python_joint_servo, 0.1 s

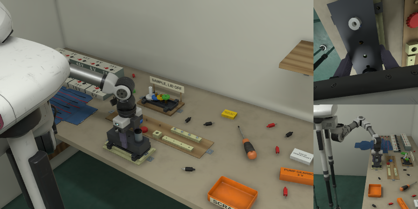R joints -55 104 105 127 87 69 29, 617 -35 53, -1 0 -100, 99 -14 -1, 59. Torso joints 643. Camera -229 -677 892, 72 44 -55, 49 -87 -6
arm.servo_j([-0.967, 1.815, 1.837, 2.219, 1.518, 1.213, 0.504])
arm.gripper.move(0.059)
torso.move(0.643)

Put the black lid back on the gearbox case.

arm.servo_j([-0.964, 1.808, 1.847, 2.217, 1.529, 1.207, 0.502])
arm.gripper.move(0.049)
